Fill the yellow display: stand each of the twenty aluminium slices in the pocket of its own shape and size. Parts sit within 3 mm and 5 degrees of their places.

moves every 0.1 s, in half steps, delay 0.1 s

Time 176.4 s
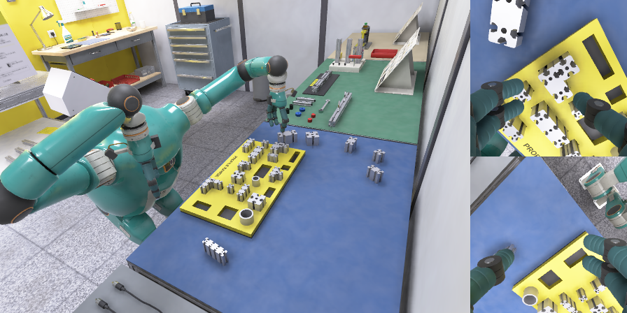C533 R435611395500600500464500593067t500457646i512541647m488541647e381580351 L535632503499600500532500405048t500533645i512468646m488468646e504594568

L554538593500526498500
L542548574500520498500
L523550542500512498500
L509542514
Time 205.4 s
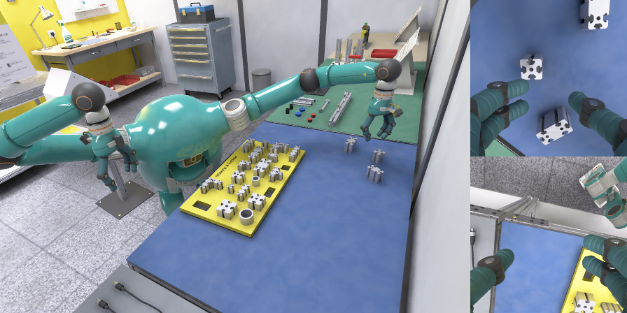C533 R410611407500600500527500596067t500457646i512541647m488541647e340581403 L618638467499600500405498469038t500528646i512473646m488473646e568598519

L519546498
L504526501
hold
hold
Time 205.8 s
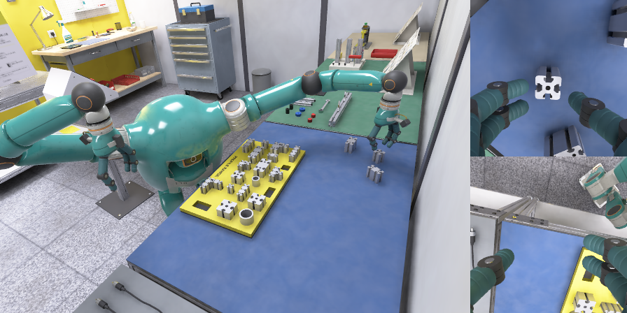C533 R410611407500600500527500596067t500457646i512541647m488541647e340581403 L621645467499600500406499466038t500528646i512473646m488473646e568599519

hold
L500522500
L500540502
L500544502
L500534500
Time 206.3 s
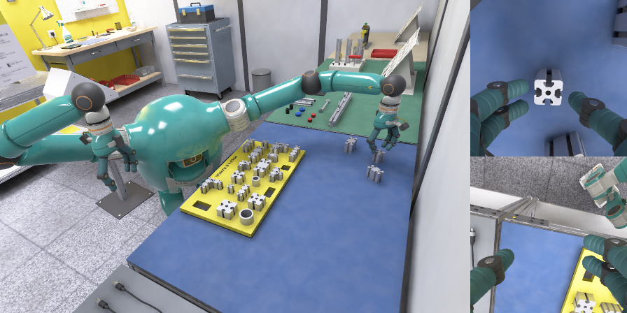C533 R410611407500600500527500596067t500457646i512541647m488541647e340581403 L621650467500600500406500466038t500528646i512473646m488473646e568599520

L500520500
hold
hold
hold
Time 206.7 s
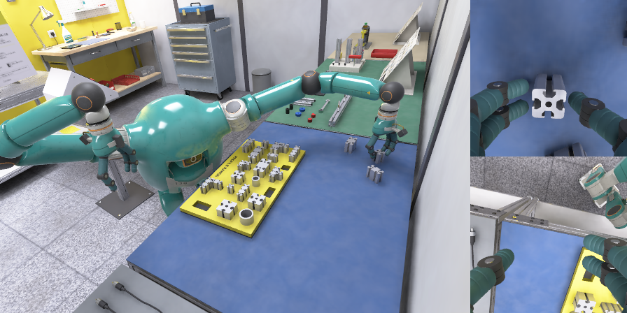C533 R410611407500600500527500596067t500457646i512541647m488541647e340581403 L621654467500600500406500466038t500528646i512473646m488473646e568600521

Lt500495500i500508500m500508500
Li500510500m500510500
Lt500495500i500505500m500505500
Lt500495500i500505500m500505500
Lt500494498i500503499m500503499
Lt500489496i500508497m500507497
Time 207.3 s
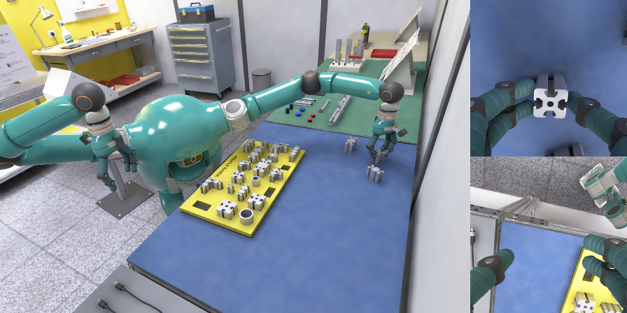C533 R410611407500600500527500596067t500457646i512541647m488541647e340581403 L621654467500600500406500466027t500524646i512480647m488480647e568600521

Lt500484494i500511496m500511496
hold
L498490500i500512496m500512496
L498474500
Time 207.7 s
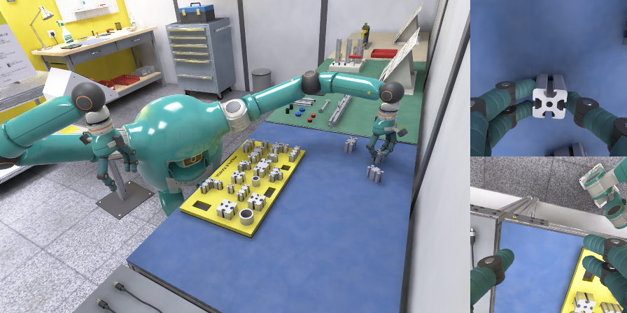C533 R410611407500600500527500596067t500457646i512541647m488541647e340581403 L621654467500600500406500466025t500522645i512480646m488480646e568600521

L480460499500506500500
L448454496500516500500
L417456497500524500500
L392464497500532500500e483488554
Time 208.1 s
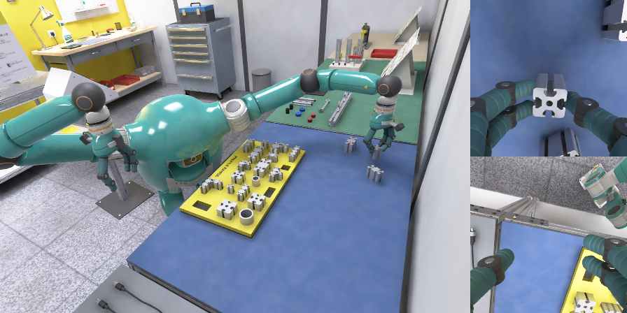C533 R410611407500600500527500596067t500457646i512541647m488541647e340581403 L615646467500600500404500471025t500522645i512480646m488480646e567598524

L376470495500536502500e484496550
L372478495500536502500
L372484495501538502500
L370488494501538504500
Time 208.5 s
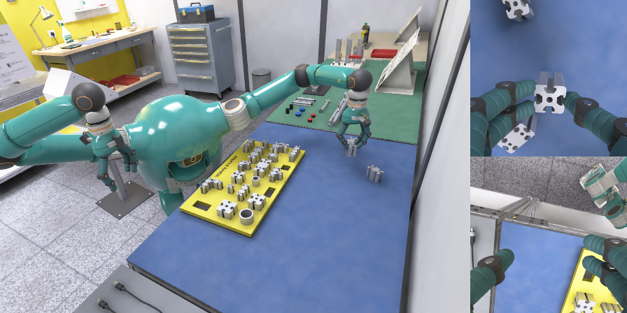C533 R410611407500600500527500596067t500457646i512541647m488541647e340581403 L590640466501600500400501496025t500522645i512480646m488480646e563596535

L370492494499538504500
L368496496500538502500
L369500496501538502500
L370506494501538504500
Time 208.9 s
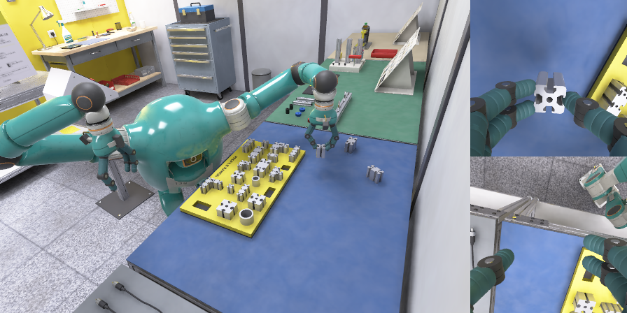C533 R410611407500600500527500596067t500457646i512541647m488541647e340581403 L559638465502600500404502528025t500522645i512480646m488480646e561595538

L383516493499534504500
L402528496500528502500
L433534497501520502500
L467534499
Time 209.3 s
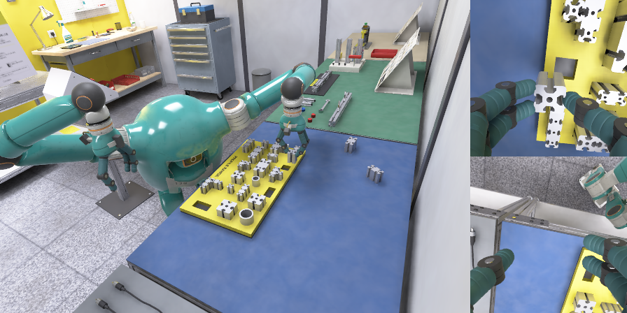C533 R410611407500600500527500596067t500457646i512541647m488541647e340581403 L538641464501600500412501548025t500522645i512480646m488480646e563595533

L492526500
L500512500
hold
hold
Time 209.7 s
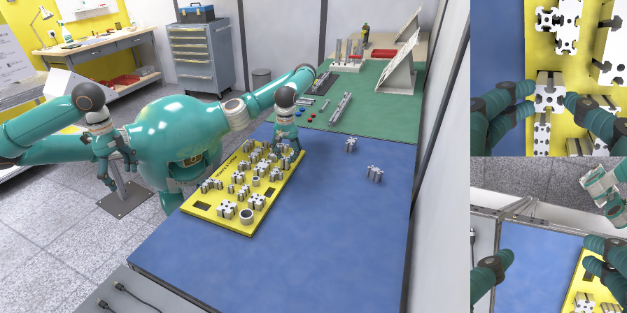C533 R410611407500600500527500596067t500457646i512541647m488541647e340581403 L534646464500600500414500551025t500522645i512480646m488480646e564595532

hold
L502500500498500500500e501506504
L502500499496500499500
L500504498497500497500
L500510500
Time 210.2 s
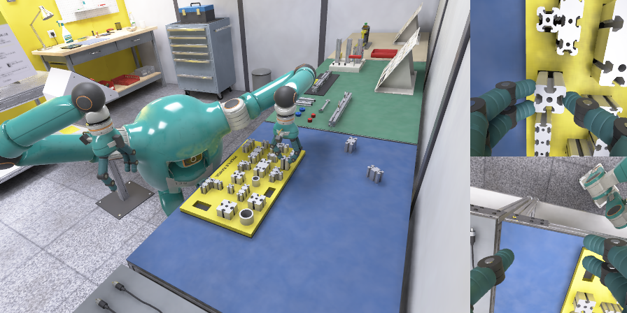C533 R410611407500600500527500596067t500457646i512541647m488541647e340581403 L534647464501600499414501551025t500522645i512480646m488480646e564596533

L500512500
L500510500
L500510500
L500512500
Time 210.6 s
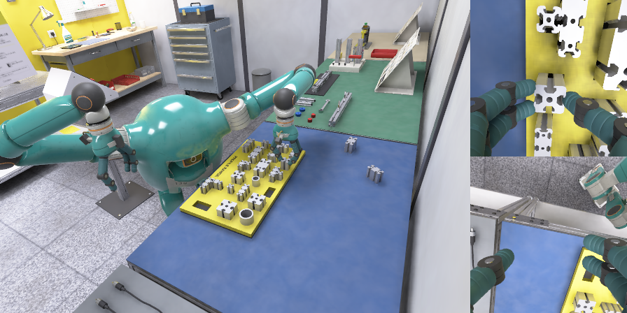C533 R410611407500600500527500596067t500457646i512541647m488541647e340581403 L534649463502600499414502551025t500522645i512480646m488480646e564596533

L500512500
hold
L500500500
hold
